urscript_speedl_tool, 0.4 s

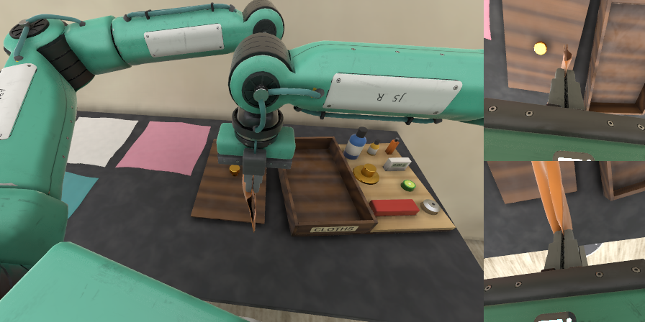R 20 320 248, -1 100 0, 100 1 -9, 2. L 36 321 445, 0 100 0, 99 0 -10, 2. Base. Head 20 46. Camera 519, 0 72 69, 100 0 0

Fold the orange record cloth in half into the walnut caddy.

speedl(in_tool([0.056, 0.140, -0.001, 0.00, -0.01, -0.14]), a=5) # right
rq_move(249) # right
speedl(in_tool([0.053, 0.113, 0.000, 0.00, 0.00, -0.14]), a=5) # left
rq_move(255) # left
set_base([0.000, 0.000, 0.000])
set_head([0.00, 0.00])
